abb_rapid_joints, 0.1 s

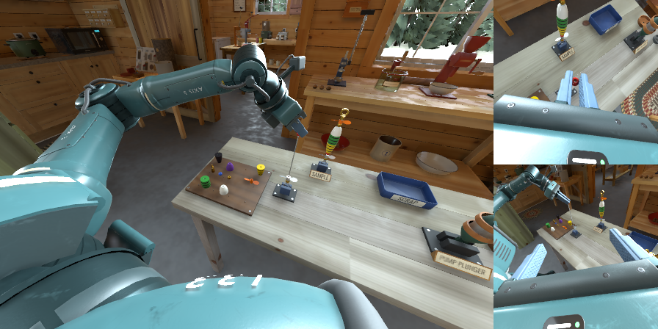R joints 1 54 61 130 -54 89 -15, 288 -308 364, 54 79 -28, 83 -56 3, 110. L joints 94 49 -77 113 -98 63 23, 512 97 253, 50 -48 -73, -69 -72 0, 13. Torso joints 349. Base. Head 28 41. Camera 104 40 473, 66 35 -66, 47 -88 0
T_ROB_R: MoveAbsJ [1.2,53.9,61.1,129.9,-54.2,88.5,-14.7], vmax, fine, tool0;
T_ROB_R: g_MoveTo 110.0;
T_ROB_L: MoveAbsJ [93.6,49.1,-76.8,112.7,-97.8,63.2,23.1], vmax, fine, tool0;
T_ROB_L: g_MoveTo 12.8;
Set_torso [349.0];
Set_base [0.0,0.0,0.0];
Set_head [28.0,41.3];

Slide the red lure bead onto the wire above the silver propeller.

T_ROB_L: MoveAbsJ [92.9,49.3,-77.1,113.0,-98.5,62.6,23.1], vmax, fine, tool0;
T_ROB_L: g_MoveTo 0.0;
Set_head [27.8,41.3];
